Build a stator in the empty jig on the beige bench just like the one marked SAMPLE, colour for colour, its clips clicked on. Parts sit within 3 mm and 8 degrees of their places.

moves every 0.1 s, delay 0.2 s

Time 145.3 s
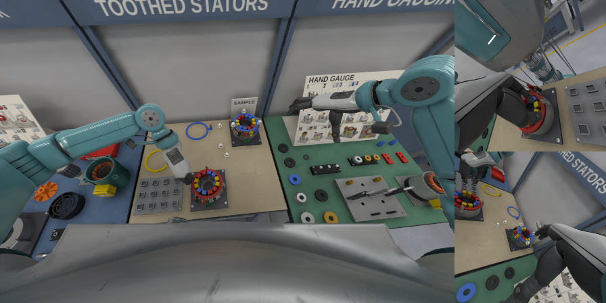C559 R561589327500600500429500570096t515470612i521623613m504624614e616576262 L459622304502600504430499571013t515473624i515433626m506457573e387569282

L475501533500463501500
L475501533500463500500e483489484
L475501533500463499500
L475501534500463499500
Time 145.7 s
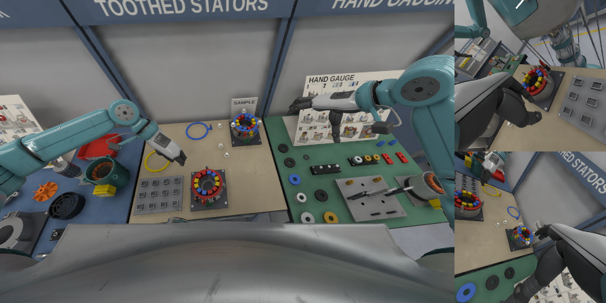C559 R561590327500600500429500570096t515470612i521623613m504624614e616576262 L448623318499600503403498524013t515473624i515433626m506456574e379566274

L475501533499463500500
L475501533500462500500
L475503533500462500500
L476506532500463499500
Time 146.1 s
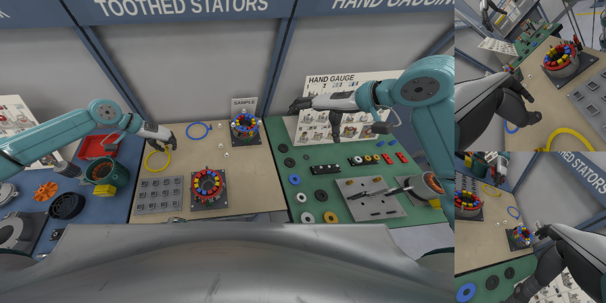C559 R561590327500600500429500570096t515470612i521623613m504624614e616576261 L438623333499600501405499469013t515473624i515433626m506456574e375563269

L477512531500463499500
L480519528500463500500
L486530519500466500500
L492535511501470500500
